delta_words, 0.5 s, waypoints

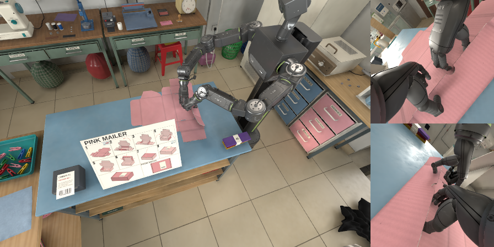R 50 942 795, -4 100 0, 9 0 -100, 53, tips 12 7 105, 17 72 105, 3 72 105, -11 72 102, -23 74 92. L 83 922 708, 13 99 0, 99 -13 0, 27, tips 14 -11 91, 13 -65 92, 5 -36 63, -9 -34 56, -18 -33 50. Base. Camera 1777, 5 84 54, 100 -6 0

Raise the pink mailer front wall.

R right 2 down 18 away 2 tipaway 1 ccw 1 open 3t498499500i504504501m501499501r500501500l500500500 L left 9 down 10 near 3 tipaway 0 close 16t498493497i500500500m500500500r500500500l500499500 B500500500
